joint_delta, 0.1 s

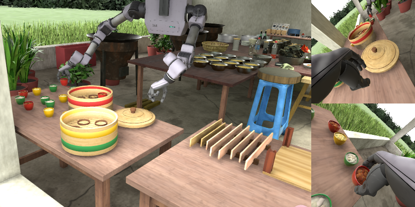R joints -43 58 74 11 -36 109, 171 -755 77, 0 -1 -100, 18 -98 1, 52, tips 15 13 124, 24 80 125, 5 80 125, -11 40 60, -27 38 54. L joints 34 -5 72 34 -102 -78, 556 129 187, -2 0 -100, -1 100 0, 32, tips 15 -23 124, 23 -71 125, 5 -70 125, -11 -40 66, -27 -38 59. Torso joints 528. Base. Camera 1968 550 711, -90 -28 -35, -31 95 5

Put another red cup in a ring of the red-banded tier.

R412574635493423622485t501518498i499490499m500490498r500501498l500501499 L500500501500500500501t500500500i500500500m500499500r500500499l500500500 B500500500
